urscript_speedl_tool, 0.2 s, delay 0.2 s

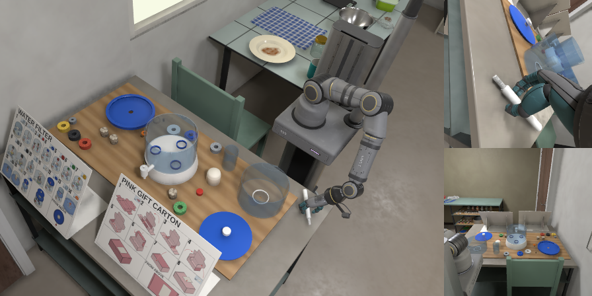R 496 1301 838, -1 99 14, -100 -1 3, 29, tips 13 19 104, 19 60 105, 6 60 105. Base. Camera 1317, 9 75 66, 99 -11 0

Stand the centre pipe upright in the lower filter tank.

speedl(in_tool([0.018, -0.001, -0.006, 0.01, -0.77, -0.02]), a=5)
rq_move(162)
set_thumb([0.000, 0.000, 0.000])
set_index([0.000, 0.000, 0.000])
set_middle([0.000, 0.000, 0.000])
set_base([0.000, 0.000, 0.00])
